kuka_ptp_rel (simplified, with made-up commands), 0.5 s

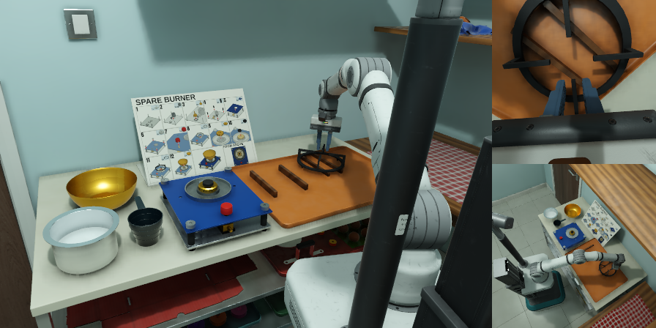R joints 10 55 59 0 67 20, 751 -117 66, -1 0 -100, 49 87 0, 24. Torso joints 435. Base. Camera -451 436 585, 89 -18 -42, -19 -98 3

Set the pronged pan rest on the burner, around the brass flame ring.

PTP_REL {A1 -0.01, A2 0.43, A3 -0.02, A4 0.00, A5 -0.39, A6 0.01}
GRIP(0.0)
